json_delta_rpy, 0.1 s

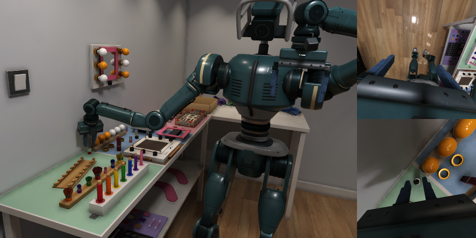R 283 -727 57, -13 -27 -95, -89 45 -1, 30. L 379 173 438, 0 0 -100, 0 -100 0, 110. Base. Camera 1166 226 556, -85 -45 -27, -48 88 5

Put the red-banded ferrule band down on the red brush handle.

{"right": {"position": {"x": 0.0, "y": 0.0, "z": -3.0}}}
